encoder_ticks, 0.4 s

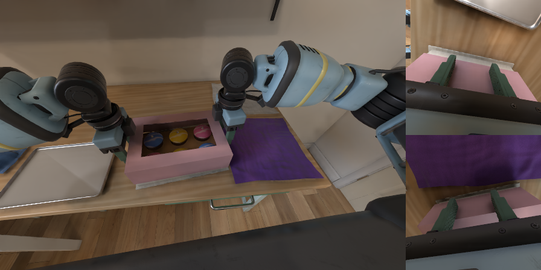R joints 122 33 -87 106 93 -93 -22, 485 -124 64, 0 1 -100, -100 -8 0, 61. L joints 115 42 -79 114 91 -99 -14, 458 175 62, -1 0 -100, 100 8 -1, 62. Torso joints 368. Base. Head -8 50. Camera 203 -11 405, 64 -9 -77, -14 -99 0
3431,2424,1064,3250,3103,985,1799,61,3361,2529,1149,3349,3079,924,1894,62,368,0,0,2048,1957,2617

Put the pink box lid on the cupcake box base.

3430,2418,1063,3250,3102,988,1805,61,3358,2537,1152,3352,3080,929,1884,62,368,0,0,2048,1956,2617
